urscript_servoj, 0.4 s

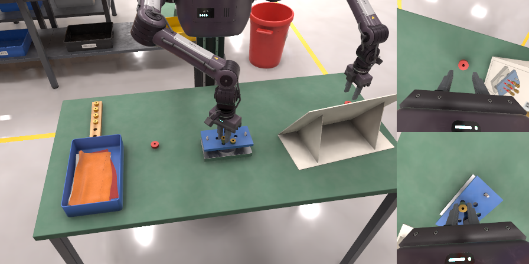R joints 92 3 -116 78 -65 7 25, 476 22 964, -1 0 -100, -63 -78 0, 19. L joints 82 111 -114 95 -58 1 -1, 206 606 935, 0 0 -100, 96 28 0, 46. Torso joints 865. Base. Camera 1329 -88 1872, -70 1 -72, 3 100 -1
servoj([1.5980, 0.0510, -2.0168, 1.3629, -1.1386, 0.1186, 0.4382]) # right
rq_move(210) # right
servoj([1.4225, 1.9414, -1.9864, 1.6512, -1.0145, 0.0117, -0.0174]) # left
rq_move(149) # left
set_torso([0.865])
set_base([0.000, 0.000, 0.0000])

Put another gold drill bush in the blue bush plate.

servoj([1.5820, 0.0430, -2.0254, 1.3463, -1.1272, 0.1108, 0.4327]) # right
rq_move(254) # right
set_base([0.000, 0.000, -0.0005])
